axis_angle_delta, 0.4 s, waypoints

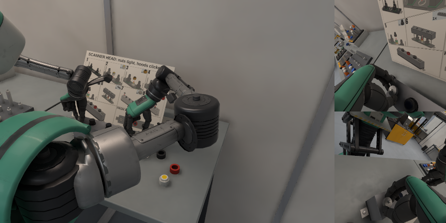R 508 -125 94, 1 0 -100, -65 76 -1, 16, tips 15 30 124, 24 62 125, 6 60 125, -10 42 56, -22 42 51. L 505 119 93, -1 -2 -100, -51 -86 2, 16, tips 14 -30 124, 24 -62 126, 6 -60 125, -10 -42 56, -22 -42 51. Base. Camera -136 -461 598, 82 29 -50, 37 -93 5

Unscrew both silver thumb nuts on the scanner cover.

right position: -0.2 0.2 0.1; rotation: 0.00 0.02 1.00 54.4; gripper: 1.5; thumb: 0.0 -0.1 0.0; index: 0.0 0.1 0.0; middle: 0.0 0.1 0.0; ring: 0.0 0.0 0.0; little: 0.1 -0.1 0.1
left position: 0.1 -0.2 0.0; rotation: 0.02 0.01 1.00 54.3; gripper: 0.3; thumb: 0.0 0.0 0.0; index: 0.1 0.0 0.0; middle: 0.0 -0.1 0.0; ring: 0.0 0.0 0.0; little: 0.0 0.0 0.0
base: 0.0 0.0 0.0
